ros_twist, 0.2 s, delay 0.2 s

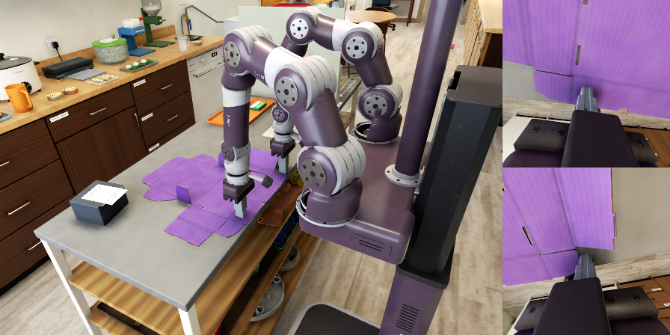R 352 -178 14, -1 0 -100, 1 -100 0, 0. L 351 105 17, 0 0 -100, 1 -100 0, 0. Base. Camera -114 739 673, 47 -71 -53, -85 -53 -5

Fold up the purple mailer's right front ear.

right_twist: {linear: {x: 0.000, y: 0.015, z: 0.020}, angular: {x: 0.00, y: 0.00, z: 0.00}}
right_gripper: {position: 0.000}
left_twist: {linear: {x: 0.001, y: -0.003, z: -0.009}, angular: {x: 0.00, y: 0.00, z: 0.00}}
left_gripper: {position: 0.000}
cmd_vel: {linear: {x: 0.000, y: 0.000}, angular: {z: 0.00}}
